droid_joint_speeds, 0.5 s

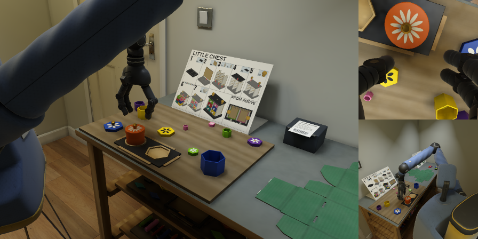R joints 128 15 -100 124 -68 30 72, 513 82 121, -1 0 -100, -65 76 1, 69, tips 0 -46 177, 15 45 178, -15 45 179. Torso joints 429. Base. Camera 300 -876 545, 33 84 -42, 93 -36 2

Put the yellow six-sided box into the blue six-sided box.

[-0.08, -0.35, -0.05, -0.43, 0.01, -0.02, -0.01, 0.59, 0.000, 0.003, 0.000, 0.000, -0.002, 0.000, 0.000, -0.002, 0.000, 0.000, 0.000, 0.000, 0.000]
